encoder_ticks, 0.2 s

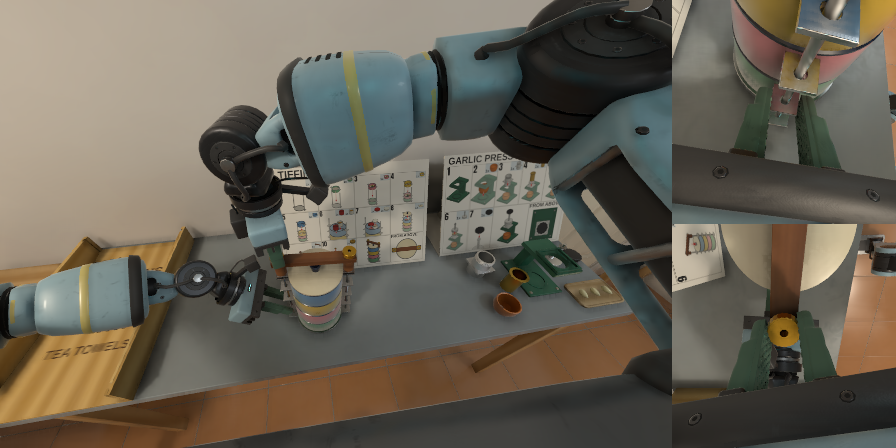R joints 138 0 -108 88 -64 74 156, 438 66 243, 0 0 -100, -97 -25 0, 23. L joints 100 45 -109 104 -58 28 -65, 438 75 50, -3 -76 -65, -100 4 0, 22. Torso joints 436. Base. Head -7 45. Camera 178 -10 570, 70 -9 -71, -13 -99 0
3615,2053,819,3055,1318,2894,3824,23,3183,2564,807,3232,1391,2367,1307,22,436,0,0,2048,1965,2559

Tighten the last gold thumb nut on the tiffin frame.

3615,2053,819,3055,1318,2894,3824,34,3184,2564,805,3233,1390,2364,1309,0,436,0,0,2048,1965,2559
